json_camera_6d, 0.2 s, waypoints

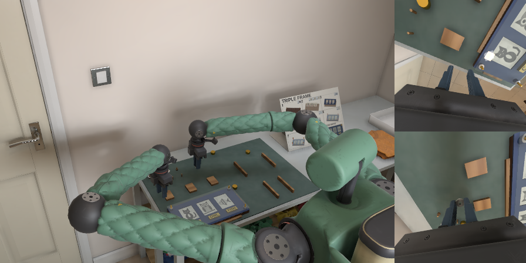R -1 165 1799, -2 84 54, 41 50 -76, 18. L -159 274 1630, -1 85 53, 63 42 -66, 33. Base. Camera 1188, 1 -85 -53
{"right": {"position": [-0.001, 0.165, 1.799], "rotation": [0.911, -0.205, 0.358, 0.411, 0.498, -0.763], "gripper": 0.018}, "left": {"position": [-0.159, 0.274, 1.630], "rotation": [0.780, -0.322, 0.536, 0.625, 0.419, -0.658], "gripper": 0.033}, "base": [0.000, 0.000, 0.000]}

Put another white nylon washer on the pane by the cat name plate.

{"right": {"position": [0.050, 0.184, 1.774], "rotation": [0.868, -0.256, 0.426, 0.497, 0.466, -0.732], "gripper": 0.014}, "left": {"position": [-0.180, 0.251, 1.673], "rotation": [0.729, -0.359, 0.583, 0.684, 0.398, -0.611], "gripper": 0.033}, "base": [0.000, 0.000, 0.000]}
